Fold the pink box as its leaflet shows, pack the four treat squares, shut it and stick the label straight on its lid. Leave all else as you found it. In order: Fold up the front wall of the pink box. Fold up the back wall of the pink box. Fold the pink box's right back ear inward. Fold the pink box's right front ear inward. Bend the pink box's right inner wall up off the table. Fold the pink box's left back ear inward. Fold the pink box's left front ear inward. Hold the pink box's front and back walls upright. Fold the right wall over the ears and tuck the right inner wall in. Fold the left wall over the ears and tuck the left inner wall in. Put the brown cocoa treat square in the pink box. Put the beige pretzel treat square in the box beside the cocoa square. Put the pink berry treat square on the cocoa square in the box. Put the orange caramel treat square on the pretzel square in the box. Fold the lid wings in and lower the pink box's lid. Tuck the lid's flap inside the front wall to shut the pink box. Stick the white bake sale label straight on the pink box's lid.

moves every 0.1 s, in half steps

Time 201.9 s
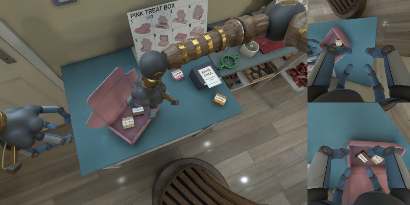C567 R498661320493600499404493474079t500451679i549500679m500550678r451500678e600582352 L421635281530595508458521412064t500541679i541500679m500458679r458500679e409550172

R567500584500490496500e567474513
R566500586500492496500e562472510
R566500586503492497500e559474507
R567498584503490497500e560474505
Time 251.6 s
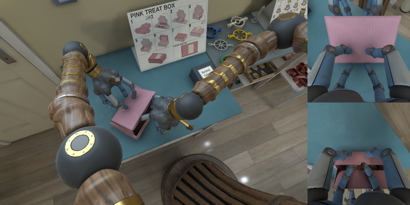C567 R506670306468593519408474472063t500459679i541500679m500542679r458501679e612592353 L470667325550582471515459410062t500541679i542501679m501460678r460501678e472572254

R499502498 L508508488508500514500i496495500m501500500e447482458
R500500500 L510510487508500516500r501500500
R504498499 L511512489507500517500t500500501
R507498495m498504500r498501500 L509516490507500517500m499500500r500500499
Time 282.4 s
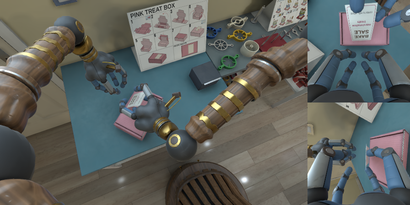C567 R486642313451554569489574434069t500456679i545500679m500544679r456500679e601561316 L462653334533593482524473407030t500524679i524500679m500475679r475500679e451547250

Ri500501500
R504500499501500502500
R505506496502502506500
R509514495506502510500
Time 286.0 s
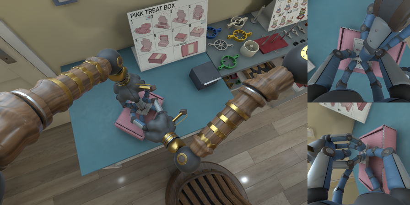C567 R493659310448542575478578441069t500456679i545500679m500544679r456500679e601577311 L487668323527596492546480414026t500524679i524500679m502479677r479502677e446545243

Lm495493504r494496504
Lr493495504
R504498499499500498500 Lm495492505
R505498496498500494500 Lm494491505r492495505
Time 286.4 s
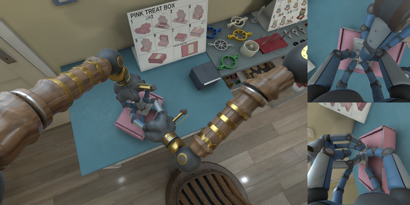C567 R493659309449543574479578441069t500456679i545500679m500544679r456500679e601577311 L487668323527596492546480414026t500524679i524500679m502479677r478502677e446545243

R507498495497500493500i499501499
R510498494496500491500 Lm494490505r491494505
R511498496495500491500 Lt500501500m494489505
R510498494495500491500i497498498 Lr490494505
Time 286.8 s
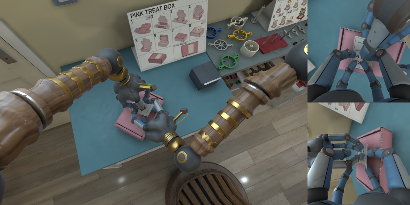C567 R495660309451548573484577438069t500456679i546502679m500544679r456500679e602575312 L487668323527596492546479414026t500524679i524500679m501479677r478502678e446544243

R510496494 Lm494488505r489493505
R507496495499500496500 Lm493487505r488493505
Ri497497499 Lm493486506
Ri498497499 Lr487493505
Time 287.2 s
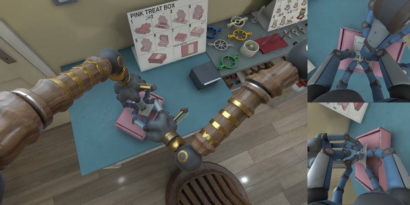C567 R495660308452550572485576437069t500456679i544501679m500544679r456500678e602575312 L488667323527596492546479414026t500524678i524500679m500478678r478501678e446544243

Ri498497499 Lt500501501m493485506r486492505
R506496498 Lm494484506
R506498498i501500500 Lm494484506r486493505
R506498498i502501501 Lm495484506
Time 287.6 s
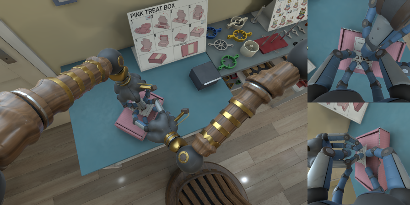C567 R496660308452550572485576437069t500456679i543499678m500544679r456500679e602575312 L488667323527596492546480414028t500525679i524500679m499477678r477500678e446544243

R507496497 Lm495484506
R507496497i501501501 Lm495483507r486493506
R507498497
R506498498 Lm496482507r485493506
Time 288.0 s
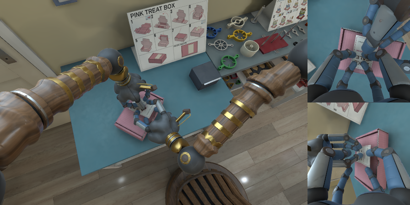C567 R497659307452550572485576437069t500456679i545500679m500544679r456500679e603574313 L488667323527596492546480414029t500525679i524500679m499477678r477500678e446544243

R504498499
Lm496481507r485493506
hold
Lr484493506
Lm497480507
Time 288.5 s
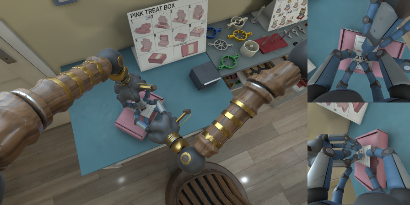C567 R498659307452550572485576437069t500456679i545500679m500544679r456500679e603574313 L488667323527596492546480414029t500525679i524500679m499477678r476499678e446544243

hold
R501500502 Lr484494506
Lr483494506
Lm498479507
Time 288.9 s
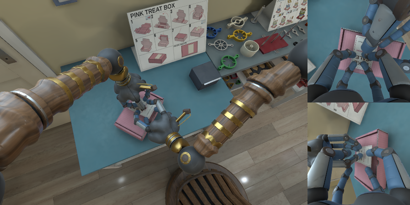C567 R497659307452550572485576437069t500456679i545500679m500544679r456500679e603574313 L488667323527596492546480414029t500525679i524500679m499477678r476499678e446544243

hold
Lm498479508r483495507
Lr483495507
Lm499479508r482495507
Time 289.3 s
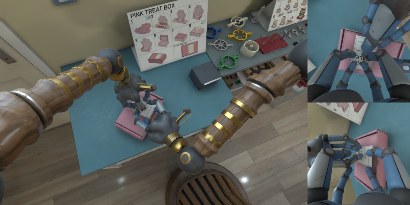C567 R497659307452550572485576437069t500456679i545500679m500544679r456500679e603574313 L488667323527596492546480414030t500525679i524500679m499476678r476499679e446544243

R504496499 Lr482496507
R511490496
R523480493
R546468491500496500500 Lm500478508r481497507
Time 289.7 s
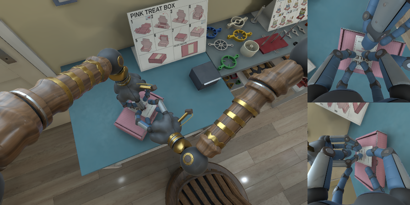C567 R500657306452550572485576437069t500456679i545500679m500544679r456500678e605573314 L487667323527596492546480414030t500525679i524500679m499476678r476499679e446544243

R566460500500488500500e553456544
R580462525500478500500 Lt500499499
R588468545500470500500 L499514498
R593474552500466500500 L499508498r480498507
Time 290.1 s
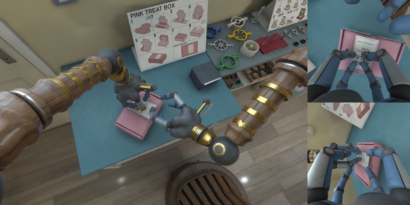C567 R515649310442550564495577436069t500456679i545500679m500544679r456500679e622562326 L487667323527596492546480414030t500524679i524500679m499475679r476499679e446544243

R592474550500466500500e629412551 L501500497500502500500m501478508
R586474544500470500500e620412537 L500490494501504504500
R575478538500474500500e612434523 L497486493504508509500r486500504
R555486526499480498500e599470511 L499492492506514515500m501490502r494501501
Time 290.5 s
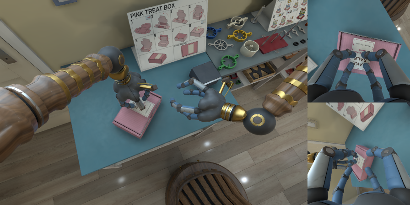C567 R533644319429550550510577437069t500456679i545500679m500544679r456500679e648545334 L487665323523597493544483412045t500524678i524500679m500460685r460497685e446540242

R534490515499488498500e574498503 L501496491508518521500t500503500i503500500m500496499r504502497
R515494505 L499498492509518522500m500501497r511503495
R506498500 L496498491509518522500t500504500i504500500m500511495r510502495
L497498493507516519500t500506500i506500500m500510495r504501497
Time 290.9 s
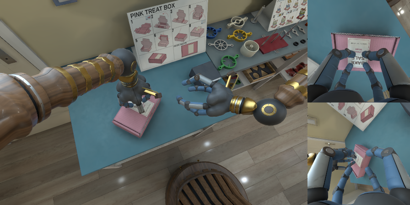C567 R537643321427551545514576437069t500456679i545500679m500544679r456500679e658544335 L485665321507600497534495406048t500527678i527500679m500460683r468500680e447532245

L500498494506510515500e505496509
Lm500503498
L501498497501502502500
hold
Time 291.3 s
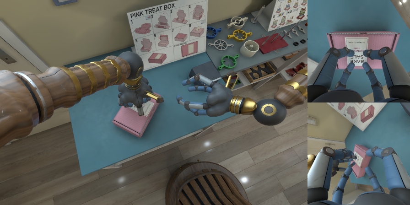C567 R537643321427551546514576437069t500456679i545500679m500544679r456500679e658544335 L485665321500600500529500404046t500532678i532500679m500467679r468500679e448531246

hold
L496502506501498504500
L490506513502496506500
L492514512502498506500
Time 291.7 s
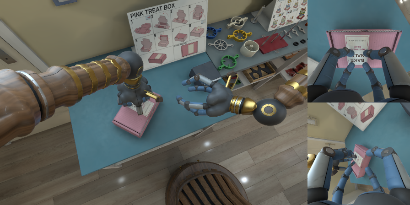C567 R537643321427551546514576437069t500456679i545500679m500544679r456500679e658544335 L483665322498600500530501405046t500532678i532500679m500467679r468500679e448531247

L495522508501498504500
L499522503
L502518499e498530501
Le499530498
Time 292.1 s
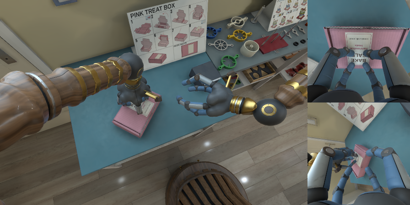C567 R537643321427551546514576437069t500456679i545500679m500544679r456500679e658545335 L482668324497600501531502405045t500532678i532500678m500468678r468500678e449535247

Lt500500501
L501504497t500501500m500501500r501500500
L505494496e494516490
L519486488i499500500e495508491
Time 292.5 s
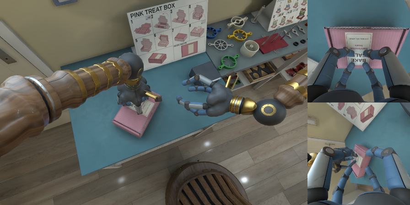C567 R537643322427551546514576437069t500456679i545500679m500544679r456500679e658545335 L482668324497600501531502405045t500533678i532500678m500469678r469500678e448537246

L531482481t500499500i499500500e499494498
L528494485t500499500e505498507
L518514491t500501500
L509522496t500500501i501500501m500499501r499500501
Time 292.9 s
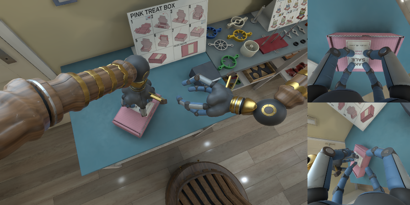C567 R537643321427551546514576437069t500456679i545500679m500544679r456500679e658545335 L487668321497600501531502405044t500532678i531500678m500469678r469500678e448536246

L502518499
L499514498
L499514498m500498501
L499504498i502500501r498500501
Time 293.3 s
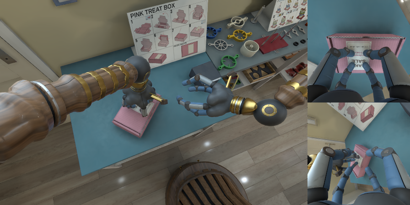C567 R537643321427550546513576437069t500456679i545500679m500544679r456500679e658545335 L488669321497600501531502405044t500532679i531500678m500469678r469500679e448537246

L503494497
L517486489i503500501m500497501
L530484484i502500500m500498500e505488507
L527496485i500500499m499500500e506496510
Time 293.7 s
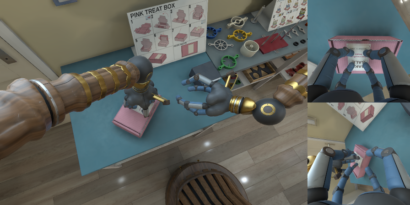C567 R537643322427551546514576437069t500456679i545500679m500544679r456500679e658545335 L490667319497600501531502405046t500532679i533500679m500467679r468500679e448535246

L518512491i499500500m500501500
L507520495
L503520497
hold
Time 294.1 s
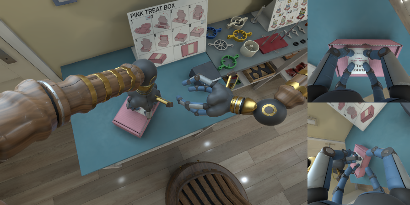C567 R537643321427551546513576437069t500456679i545500679m500544679r456500679e658544335 L493669318497600501531502405045t500532679i532500679m500468679r468500679e448537247

L499516498r500500499
L499516498500500500500
hold
Lr500500501
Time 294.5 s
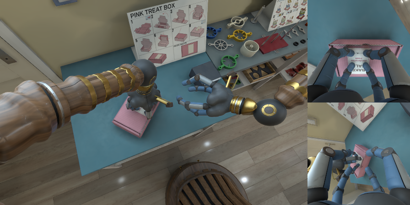C567 R537643321427551546513576437069t500456679i545500679m500544679r456500679e658545335 L493669318497600501531502405045t500532679i532500679m499468679r468500678e448537247

Lr500500501
L501514497
L501504497
L501488497m501500500
Re500498500 L499456496e498470494
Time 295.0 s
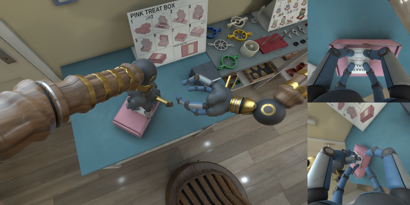C567 R537643322427551546514576437069t500456679i545500679m500544679r456500679e658545335 L492667318497600501531502405045t500532679i532500679m500468679r468500679e448536247

L498426488t500503500i502500500m500498500r498500500e491444482
L489424459504500500500i503500500m500497500r497500500e479440457
L476442432506500500500t500502500i502500500m500498500r498500500e466452429
L465460415506500498500t500503500i504500500m500496500r496500500e462462414
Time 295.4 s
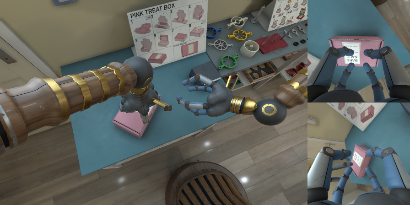C567 R537643321427551546513576437069t500456679i545500679m500544679r456500679e658544335 L488653308497600505531506405050t500535679i535500679m500466679r465500679e443524236

L461476406506500498500t500502500i502500500m500497500r498500500e467468410
L461484404506500500500t500505500i505500500m500494500r495500500e469470405
L461482406506500500500t500502500i502500500m500498500r498500500e474472401
L463482405508500499500t500506500i507500500m500494500r493500500e478472395
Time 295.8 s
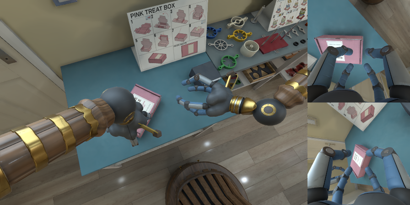C567 R537643321427551546514576437069t500456679i545500679m500544679r456500679e658544335 L479649288498599510531511406059t500539679i539500679m500461679r461500679e436516214

L463482405508500499500t500506500i506500500m500494500r494500500e485478390
L465482411506500498500e485502379
L470486422504500499500e489516384
L478490444504500500500r499500500e498504423
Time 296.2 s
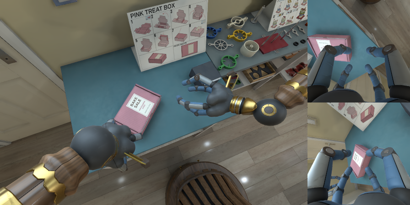C567 R537643321427551546514576437069t500456679i545500679m500544679r456500679e658544335 L471646270499599516531515406070t500545679i544500679m500455679r456500679e433514187

L489494466e502494461
L497496486
hold
hold
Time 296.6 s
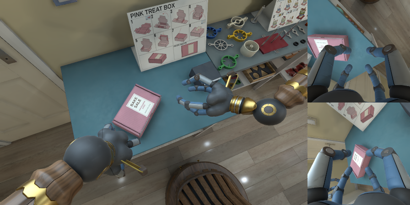C567 R537643322427551546513576437069t500456679i545500679m500544679r456500679e658544335 L470645268498599516531516406071t500545679i544500679m500455679r456500679e433513182

L501498497
hold
L503498497
hold
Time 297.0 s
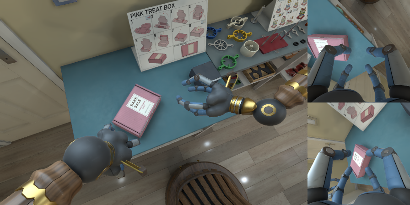C567 R537643321427551546514576437069t500456679i545500679m500544679r456500679e658544335 L470645267498599516531516406071t500545679i544500679m500455679r456500679e433513182

hold
hold
hold
hold
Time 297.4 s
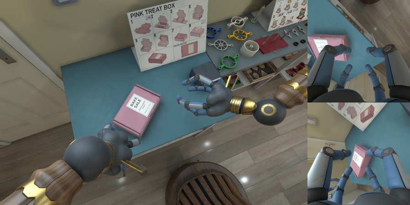C567 R537643321427551546514576437069t500456679i545500679m500544679r456500679e658544335 L470645267498599516531516406071t500545679i544500679m500455679r456500679e433513182

hold
hold
hold
hold
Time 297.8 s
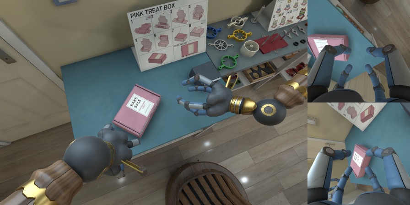C567 R537643321427551546514576437069t500456679i545500679m500544679r456500679e658544335 L470645267498599516531516406071t500545679i544500679m500455679r456500679e433513182

done
